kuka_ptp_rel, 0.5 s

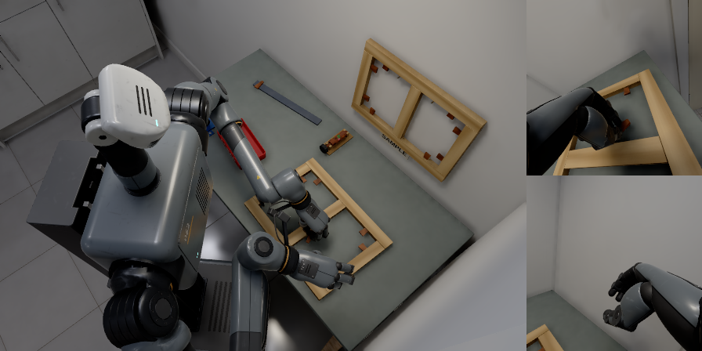R joints 35 46 -80 137 -24 -100 122, 445 -38 293, 52 25 -82, 80 -47 37, 25, tips 17 26 123, 25 67 124, 6 68 124, -13 40 67. L joints -7 51 -49 122 7 -43 36, 385 133 55, -3 -4 -100, -87 49 0, 2, tips 17 -39 122, 24 -56 123, 6 -59 124, -14 -43 56. Torso joints 787. Base. Camera 333 -320 1226, -9 48 -87, 99 10 -5

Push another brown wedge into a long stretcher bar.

R: PTP_REL {A1 -0.01, A2 -0.03, A3 -0.05, A4 -0.02, A5 -0.06, A6 -0.02, A7 0.02}
L: PTP_REL {A1 17.27, A2 -2.81, A3 -11.32, A4 -6.71, A5 14.91, A6 3.34, A7 -14.88}
L: GRIP(0.1)
